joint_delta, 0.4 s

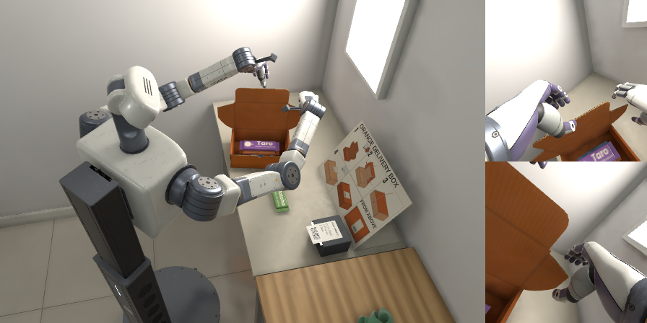R joints 62 14 -36 47 64 -44 -30, 815 -111 1000, 32 24 -92, 75 53 40, 70, tips 15 5 124, 21 89 126, 4 89 125, -12 90 122, -27 91 109. L joints 73 5 -49 72 19 -94 74, 729 30 1135, 23 -20 -95, -86 -50 -10, 38, tips 15 -21 124, 21 -73 126, 4 -74 125, -13 -74 122, -27 -76 109. Torso joints 741. Base. Camera -382 -703 2113, 53 41 -74, 61 -79 0

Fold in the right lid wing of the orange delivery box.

R489499502497503509489501t500500500i500500499m500500500r500500500 L464505490516482517515488t500495500i500507500m500506500r500507500l500507500 B500500500
